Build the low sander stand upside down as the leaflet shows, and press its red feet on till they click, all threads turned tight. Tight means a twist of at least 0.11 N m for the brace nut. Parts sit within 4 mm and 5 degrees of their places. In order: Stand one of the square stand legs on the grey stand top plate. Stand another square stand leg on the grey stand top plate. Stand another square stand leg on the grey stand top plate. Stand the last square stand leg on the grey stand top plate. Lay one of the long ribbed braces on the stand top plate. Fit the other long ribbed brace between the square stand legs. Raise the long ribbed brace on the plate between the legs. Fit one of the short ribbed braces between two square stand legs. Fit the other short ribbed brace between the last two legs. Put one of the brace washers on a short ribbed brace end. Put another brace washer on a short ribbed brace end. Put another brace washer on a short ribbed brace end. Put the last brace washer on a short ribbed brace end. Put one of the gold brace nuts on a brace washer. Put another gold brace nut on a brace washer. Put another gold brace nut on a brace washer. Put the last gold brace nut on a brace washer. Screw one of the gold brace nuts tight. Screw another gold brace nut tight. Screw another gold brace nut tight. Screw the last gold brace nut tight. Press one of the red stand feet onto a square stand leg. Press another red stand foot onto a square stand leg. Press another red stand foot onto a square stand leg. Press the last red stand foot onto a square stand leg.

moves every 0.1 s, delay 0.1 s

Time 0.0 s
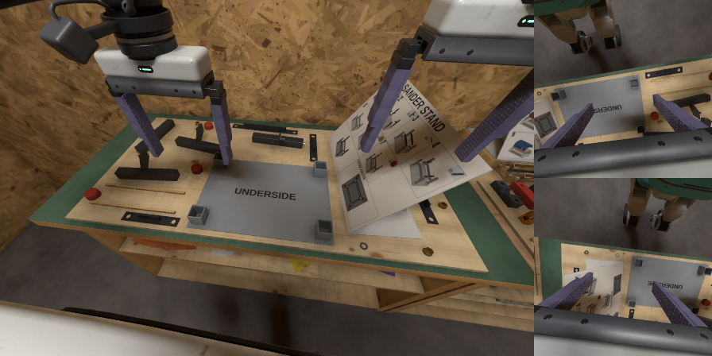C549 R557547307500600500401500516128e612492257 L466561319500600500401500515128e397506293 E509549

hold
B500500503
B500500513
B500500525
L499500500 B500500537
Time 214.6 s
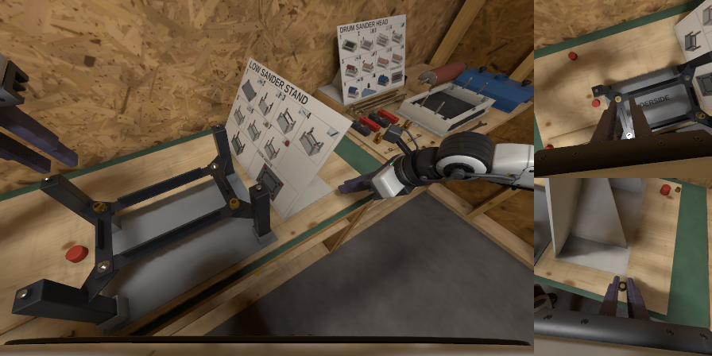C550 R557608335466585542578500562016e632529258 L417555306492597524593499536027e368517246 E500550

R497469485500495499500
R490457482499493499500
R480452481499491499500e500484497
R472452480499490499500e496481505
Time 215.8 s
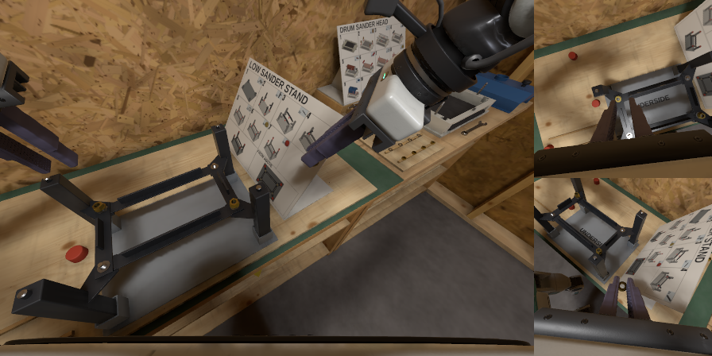C550 R518557313455586524546500589016e620506270 L417555306492597524593499536027e368516246 E500550

R447487485501486502500
R460503489501488502500
R476516494500492502500
R490513498500496502500
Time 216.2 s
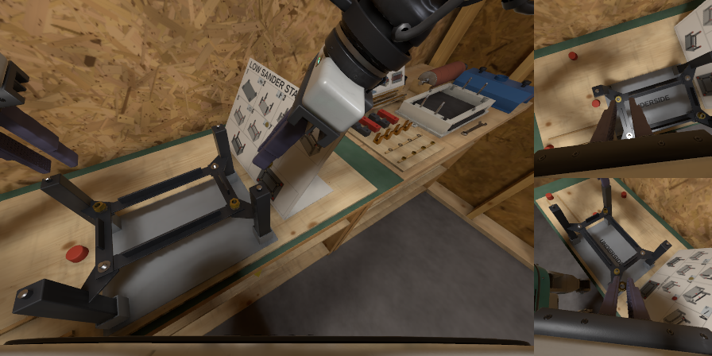C550 R498555308450586515528499596016e606499281 L417555306492597524593499536027e368517246 E500550

R498505499
hold
hold
B500500501
B500500506
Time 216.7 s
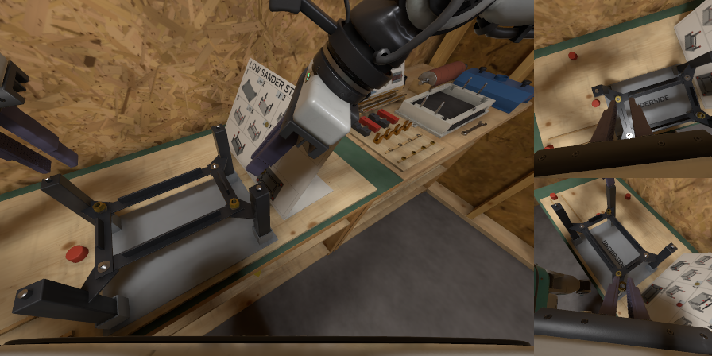C550 R496557307449585514526500597016e604501283 L417555306492597524593499536027e368517246 E500550

B500500516
B500500528
R499500500 L499500500 B500500539
B500500548
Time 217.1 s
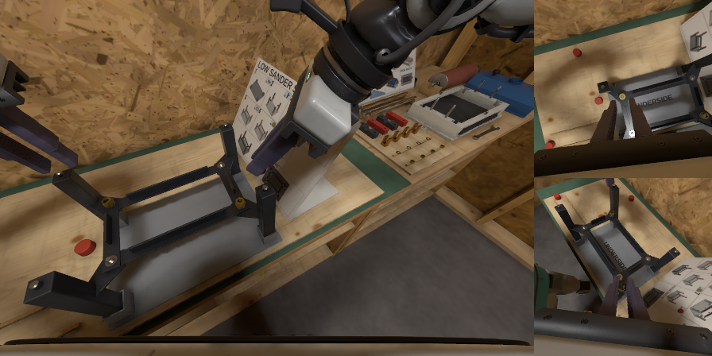C550 R496557307449585514526500597016e604501283 L417555306492597524593499536027e367517246 E500550

L499500499 B500500556
B500500564
B500500570
R499500500 B500500573
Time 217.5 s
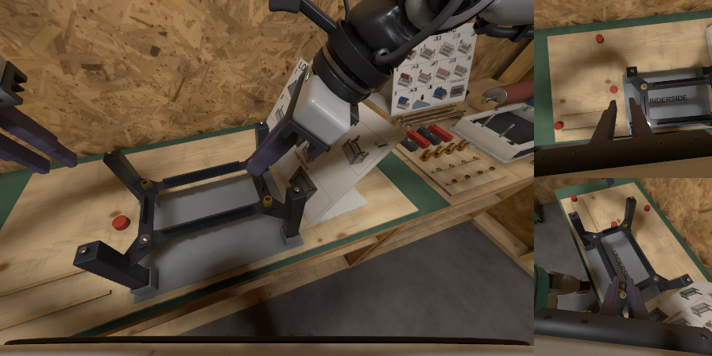C550 R496557307449585514526500597016e604501283 L416555306492597524593499536027e367517246 E500550

B500500575
B500500575
B500500574
B500500571
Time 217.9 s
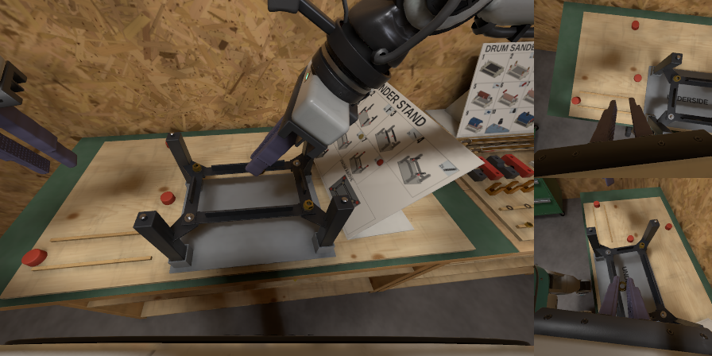C550 R496557307449585514526500597016e604501283 L416555306492597524593498536027e367517246 E500550

B500500566
B500500559
B500500551
B500500541
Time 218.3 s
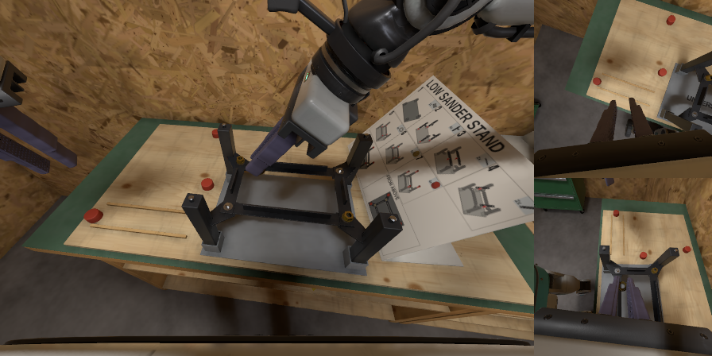C550 R496557307449585514526500597016e603501285 L416555306492597524593498536027e367517243 E500550

R501500500 B500500531
L501500501 B500500520
B500500509
R501500500
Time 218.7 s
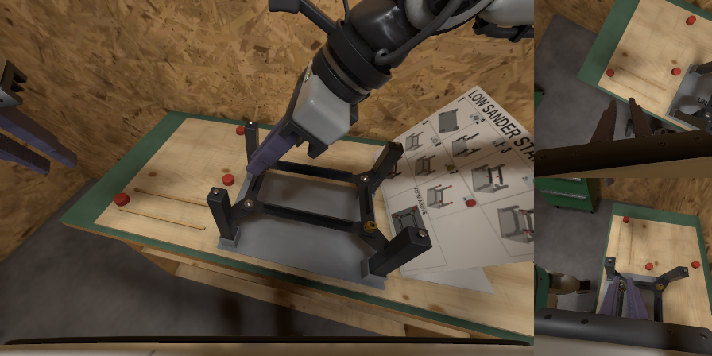C550 R496557308449585514526500597016e604501283 L417555306492597524593498536027e368517246 E500550

hold
hold
hold
R499514500
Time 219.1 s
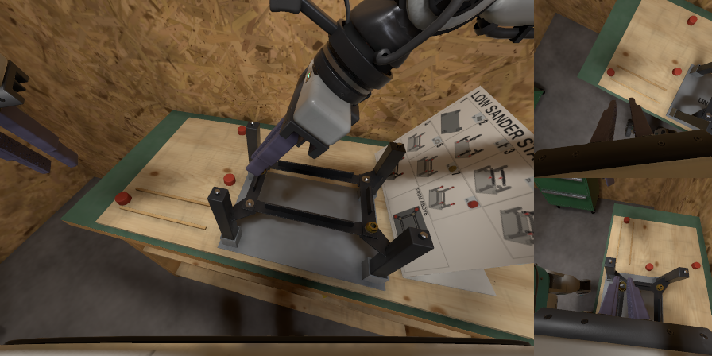C550 R496557307449585514526500597016e604501283 L417555306492597524593499536027e367517246 E500550

R498529501500499500500
R497539501
R497543501500499500500
R497539500500498500500
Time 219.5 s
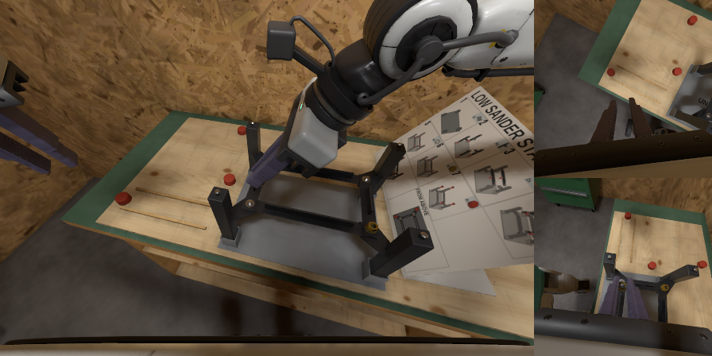C550 R496568308449585513525500597016e604506285 L417555306492597524593499536027e367517246 E500550

R498529500e497510506
R499515501e497503503
R500504500
hold
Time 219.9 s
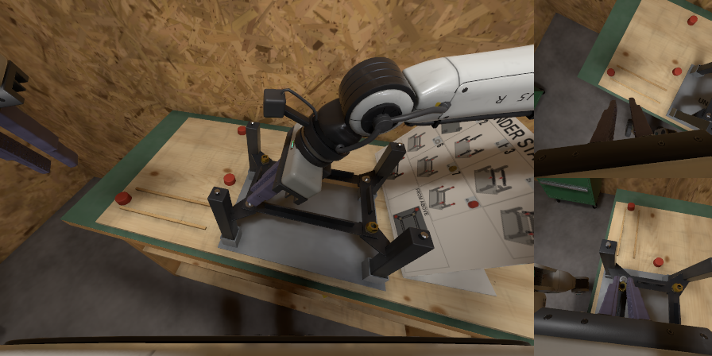C550 R495581308449585512523500597016e602510288 L417555306492597524593499536027e368517246 E500550

hold
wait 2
R500499501
hold
hold
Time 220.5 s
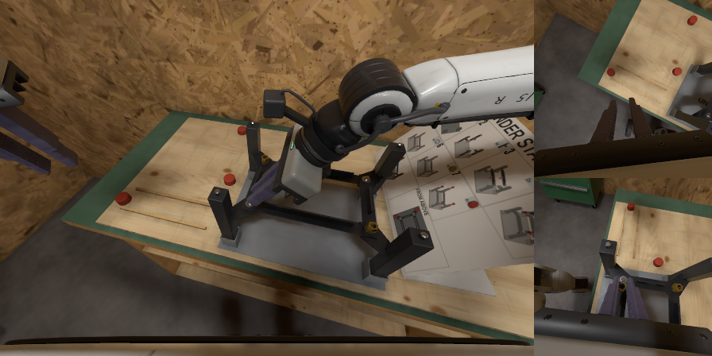C550 R495581308449585512523500597016e602510288 L417555306492597524593499536027e368517246 E500550

hold
R496503502
R491506503
R489507503
R490507503
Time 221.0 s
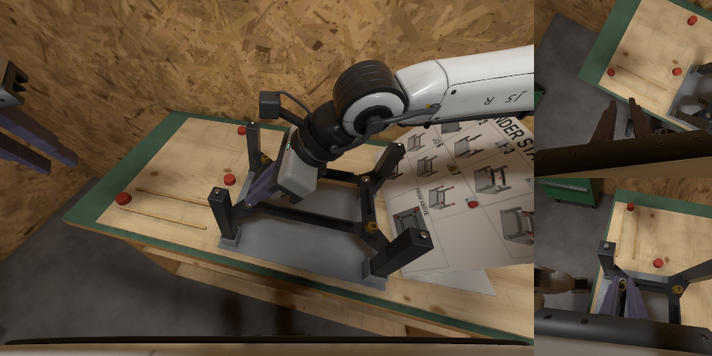C550 R493582309449585513523500597016e600511290 L417555306492597524593499536027e367517246 E500550

R495505502
R499503501
R500502500
R500503500
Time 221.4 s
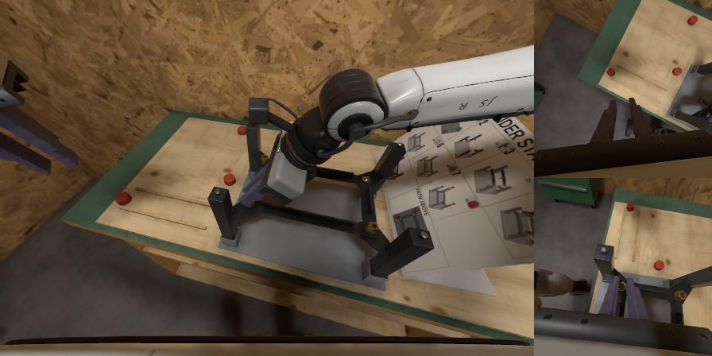C550 R490584310449585512523500597016e598512292 L417555306492597524593499536027e368517246 E500550

R500504500
R500505500
hold
hold
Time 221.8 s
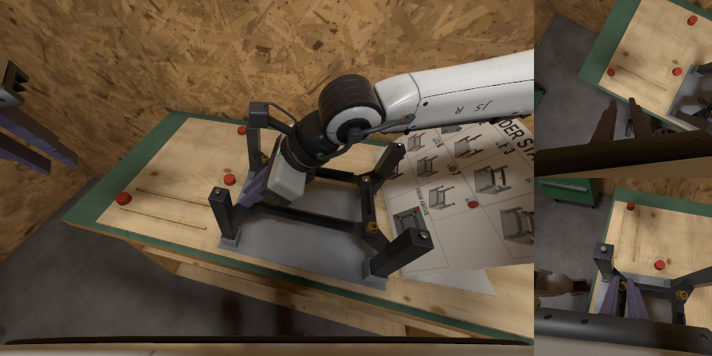C550 R490586310448585512523500597016e598513292 L417555307492597524593499536027e367517246 E500550

hold
R500501500500500500500
R501500500500500500511
hold
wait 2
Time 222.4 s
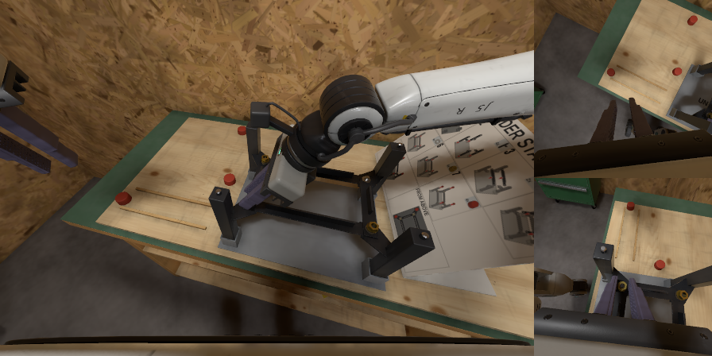C550 R490586310448585512523500597027e598513292 L417555306492597524593499536027e368517246 E500550

R500498500
R499491500
R499481500500501500507
R503465501499503499500
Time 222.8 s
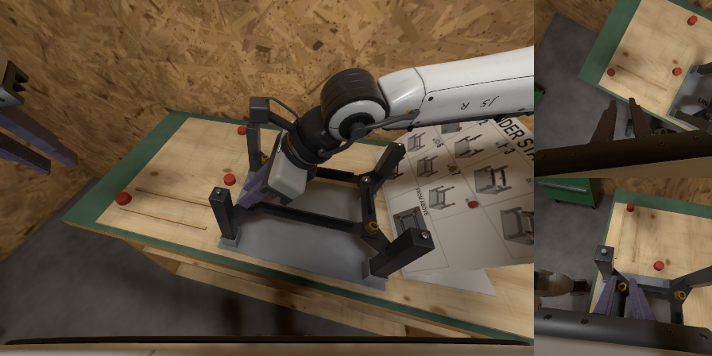C550 R490583310448585512524500597034e598512291 L417555306492597524593499536027e367517246 E500550

R506450502499506498500e502473488
R512445503498508497500e504471485
R518447505498509497500e506475483
R525450508498510497500e509479482
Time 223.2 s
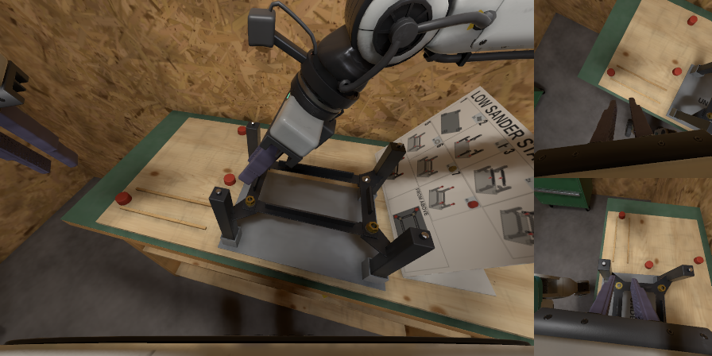C550 R493564311452586515532501595034e600502287 L417555307492597524593499536027e368517246 E500550

R531453510497512496500e511482481
R537458511497513496500
R542463512498513496500
R547468514499514496500
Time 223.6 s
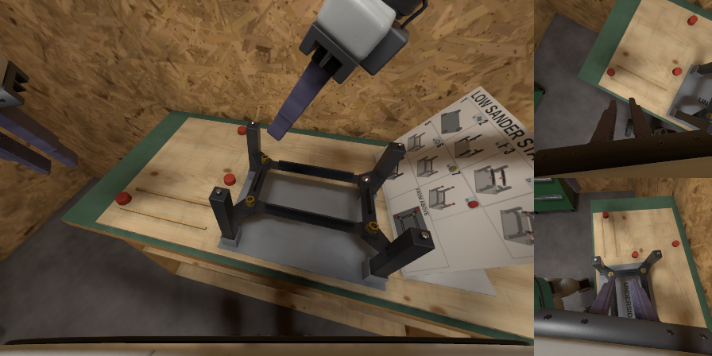C550 R509541315460590520550502586034e605494278 L417555306492597524593499536027e368517246 E500550

R550473515499515496500
R552478516499515496500
R554482517499515496500e514498482
R555486517499515497500e514500482
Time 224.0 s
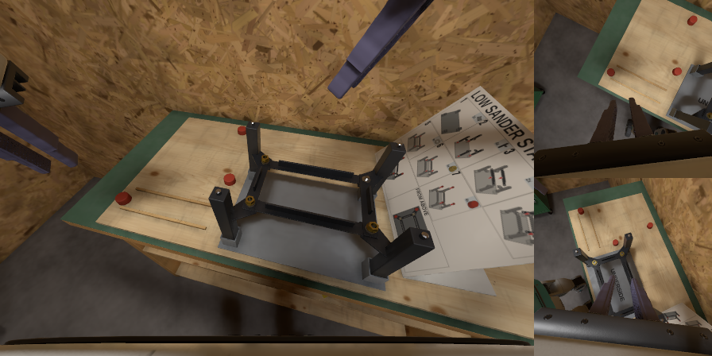C550 R529530321469592526566501575034e612493270 L417555306492597524593499536027e368517246 E500550

R556489516500516497500
R557493517501516496500
R557496518501515496500
R557499518501515497500
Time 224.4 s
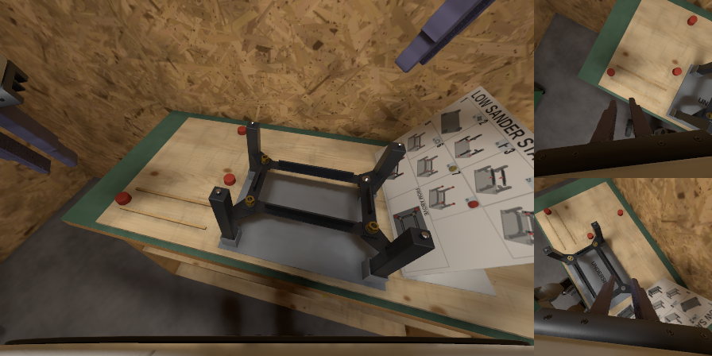C550 R557525329481593532583498555034e619494262 L417555306492597524593499536027e368517246 E500550

R557502517501515498500e512508488
R558504517502515497500e511508488
R557506517503515497500e510510490
R556509517503515498500e510512491
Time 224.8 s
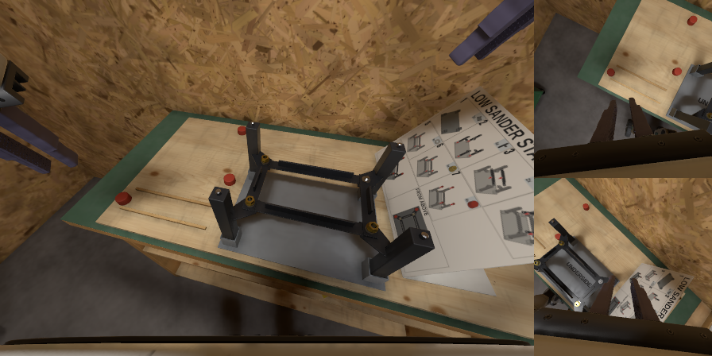C550 R579525336491593536593495537034e624499257 L417555307492597524593499536027e367517246 E500550

R556511516503515498500e509511493
R556514516503515498500e509512493
R555516516504514498500e508513494
R554518516504514499500e507512495
